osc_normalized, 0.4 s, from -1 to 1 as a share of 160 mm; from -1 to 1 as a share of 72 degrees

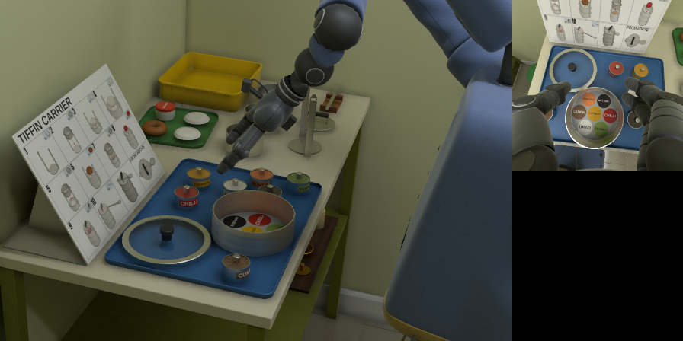R 573 40 195, 55 18 -81, 31 -95 0, 92, tips 0 -58 177, 15 56 178, -15 56 178. Camera -228 1413 1011, 42 -77 -47, -86 -50 6

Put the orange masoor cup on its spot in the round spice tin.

[0.053, -0.294, -0.122, -0.039, 0.104, 0.017, 0.17, 0.000, 0.093, 0.000, 0.000, -0.099, 0.000, 0.000, -0.098, 0.000]
